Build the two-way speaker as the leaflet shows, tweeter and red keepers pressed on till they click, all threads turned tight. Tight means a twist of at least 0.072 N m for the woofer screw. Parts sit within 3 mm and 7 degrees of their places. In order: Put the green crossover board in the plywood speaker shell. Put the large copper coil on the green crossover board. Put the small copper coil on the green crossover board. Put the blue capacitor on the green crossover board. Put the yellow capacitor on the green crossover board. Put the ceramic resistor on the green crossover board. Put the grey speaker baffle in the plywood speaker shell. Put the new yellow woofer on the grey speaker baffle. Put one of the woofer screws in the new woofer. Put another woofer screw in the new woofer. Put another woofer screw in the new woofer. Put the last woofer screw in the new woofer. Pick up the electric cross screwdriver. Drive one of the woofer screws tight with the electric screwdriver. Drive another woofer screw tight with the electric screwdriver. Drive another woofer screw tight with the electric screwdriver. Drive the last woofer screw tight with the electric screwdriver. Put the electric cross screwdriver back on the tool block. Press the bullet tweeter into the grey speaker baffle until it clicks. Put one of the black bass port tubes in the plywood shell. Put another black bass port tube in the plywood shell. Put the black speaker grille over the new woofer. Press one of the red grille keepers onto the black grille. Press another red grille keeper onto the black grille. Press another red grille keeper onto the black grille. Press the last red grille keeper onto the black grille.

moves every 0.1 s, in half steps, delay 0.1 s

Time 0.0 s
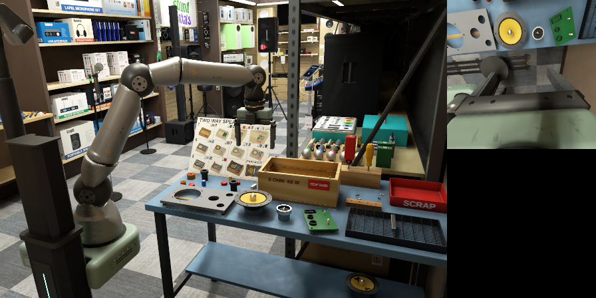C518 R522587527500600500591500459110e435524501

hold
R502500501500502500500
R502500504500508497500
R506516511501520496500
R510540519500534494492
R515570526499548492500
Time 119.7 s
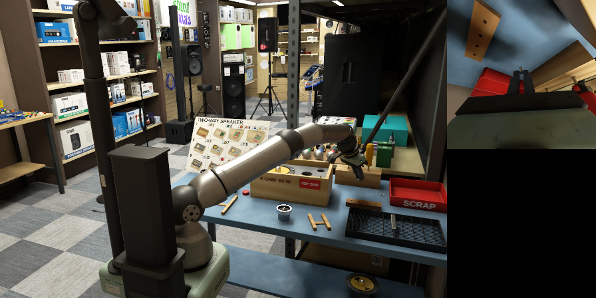C518 R636640577543590512471501596008e546580509

R454426479491534477500e449396498
R441436473493542468500
R435444468493546462500
R432448468494546458500
R434454470498544456500
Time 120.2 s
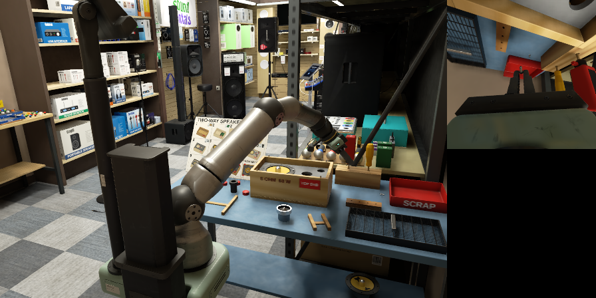C518 R622622571566574487508510599008e531554510

R437472472501538456500
R444494476501532459500
R461526485500522469500
R475550492500512482500e494522529
R484556497500506494500
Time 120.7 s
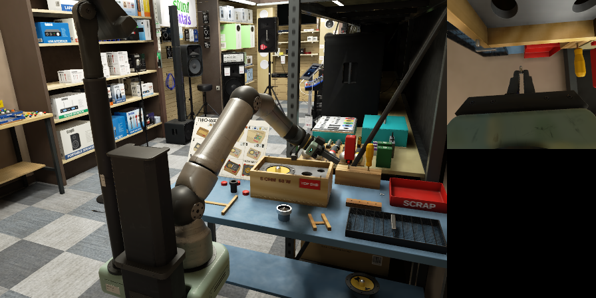C518 R607620565581549467537500593008e514546519

R489546501
R488528505502502507500
R485512508505500515500
R488504505512500526500
R488506505516500537500
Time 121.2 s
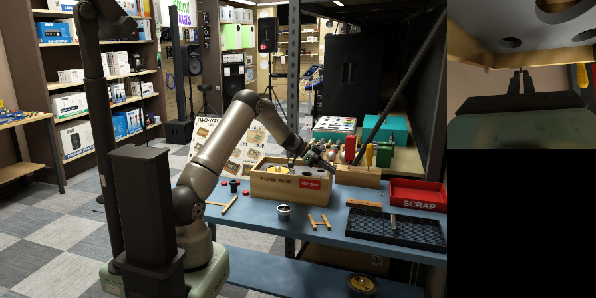C518 R604628565577555467539500592009e515549521

R495506503519500545500
R499506502523498554500
R500504500526498556500
R500502500526500556500
R499502502523500554500
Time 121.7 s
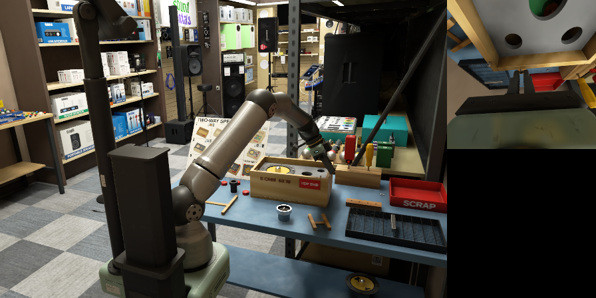C518 R603630566543588482539500592008e525548509

R499502502521500549500
R499500502516500537500
R499500502510500525500
R497500500505500512500
hold
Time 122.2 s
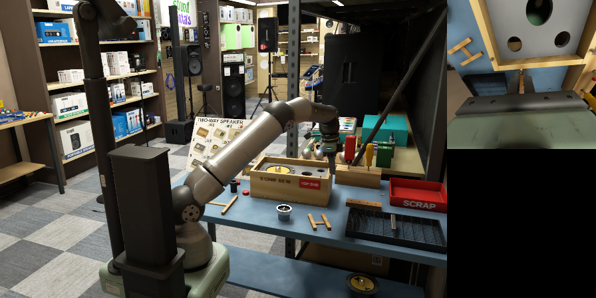C518 R603630566510599496539500592008e537556502

hold
R500500500
hold
R501494498
R502484501
R498470506
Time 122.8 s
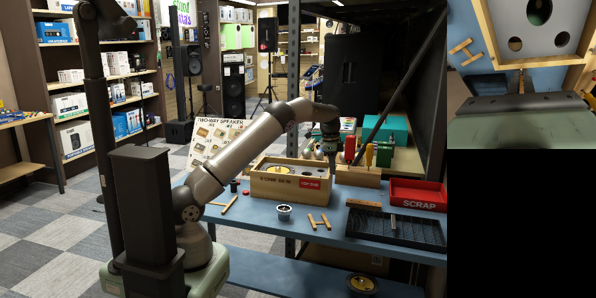C518 R603629566509599496539500592008e538557502

R489462516
R469466534
R453478552
R440494567e481500531
R433504575500502500500e480506538
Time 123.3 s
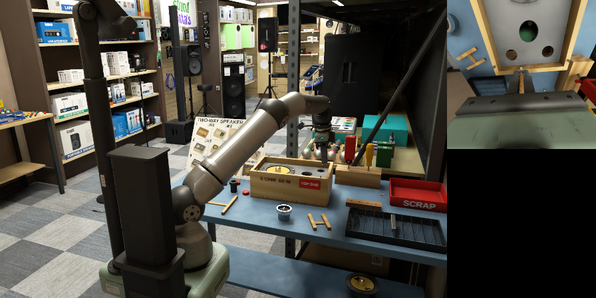C518 R595621575510599496539500592008e534555506

R429508576e475510544
R429506576e472512548
R431506578e473516550
R431508578e471522552
R432510576500502500500e469528555
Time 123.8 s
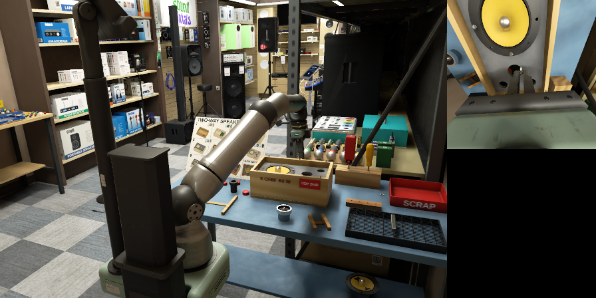C518 R576623596509599496540500592008e527558518

R435510570e469530552
R446520559e476530543
R462530541
R480532523
R492526509
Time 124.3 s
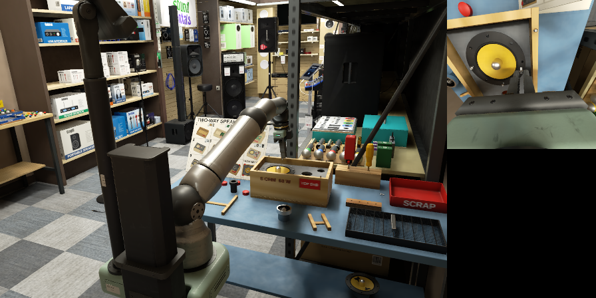C518 R561628611509599495541500591008e520566530

R499514502
hold
hold
hold
R500502500
R502506501
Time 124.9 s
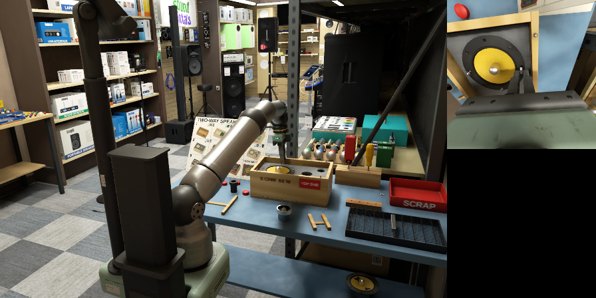C518 R561631612509599496540500591008e520567531

R502512501
R502516501
R502516501
R500514500
R500510500
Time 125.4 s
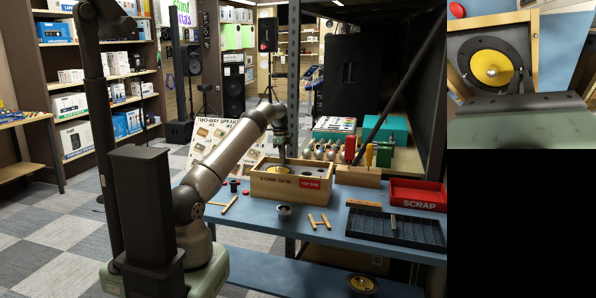C518 R561635612509599496540500591008e521568532

R501506498
hold
hold
hold
R500500500500500500507
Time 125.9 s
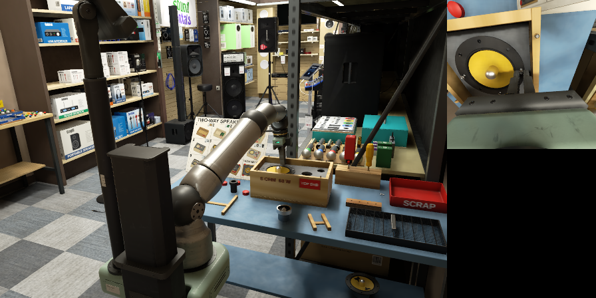C518 R561636612509599496540500591008e521568532

hold
hold
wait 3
R500494500
R500488500
R500476500
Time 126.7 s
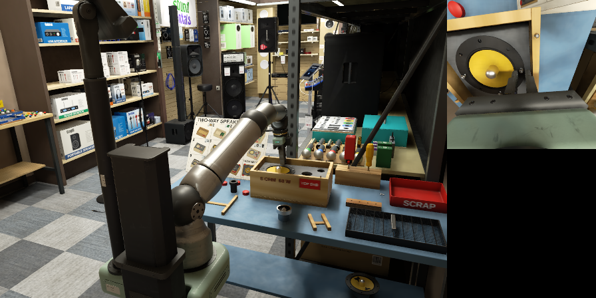C518 R561635612509599496541500591015e521568532

R506466500501500498500
R525464490501496493500
R549470479502490489500
R577480468502484483500
R599488458501482477500
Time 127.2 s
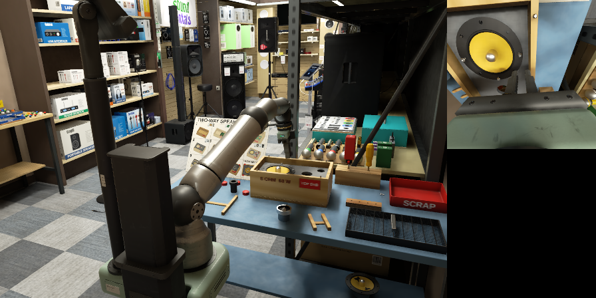C518 R569627609516599498536497593015e521565529

R610492455502480473500
R610492455502480473500
R610494455499480473500
R610494455498480472500
R610502455498480472500
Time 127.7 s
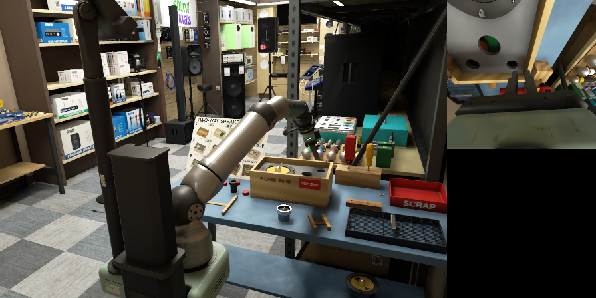C518 R599625597539592503515490598015e527560520

R607510455498482472500e530506468
R603526457497482473500
R599540458497484473500
R596552461495484475500
R593556462495484475500
